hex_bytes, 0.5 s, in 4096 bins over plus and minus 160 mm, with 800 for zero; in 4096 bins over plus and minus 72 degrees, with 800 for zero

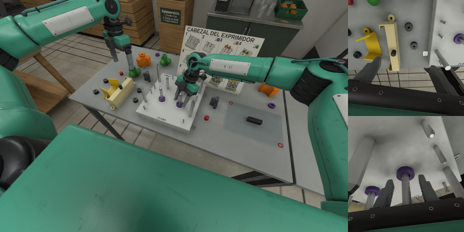R 32 491 406, -32 91 -27, 66 1 -75, 50. L -242 348 524, -7 99 -11, 82 -1 -57, 98. Base. Camera 1387, 0 84 54, 100 0 0

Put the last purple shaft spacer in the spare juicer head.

6AD99537B80382B7FF8A7D5780882187371DA2F676800800800
